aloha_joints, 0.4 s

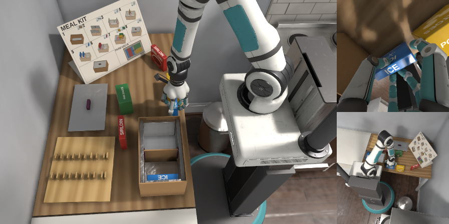R joints 37 35 139 22 9 123, 312 -170 98, 0 7 -100, -100 3 0, 26, tips 0 -22 147, 68 -22 147, 11 17 147, -12 17 148, -69 -22 147. Torso joints 892. Base. Camera 421 544 1112, -6 -56 -83, -100 6 3
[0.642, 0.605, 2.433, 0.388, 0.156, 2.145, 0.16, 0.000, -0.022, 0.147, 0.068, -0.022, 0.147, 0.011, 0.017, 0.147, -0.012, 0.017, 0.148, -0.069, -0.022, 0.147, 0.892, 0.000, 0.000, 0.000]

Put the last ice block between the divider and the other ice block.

[0.641, 0.460, 2.473, 0.235, 0.256, 2.302, 0.06, 0.000, -0.013, 0.143, 0.068, -0.022, 0.147, 0.009, 0.009, 0.144, -0.008, 0.009, 0.144, -0.069, -0.022, 0.147, 0.892, 0.000, 0.000, 0.000]
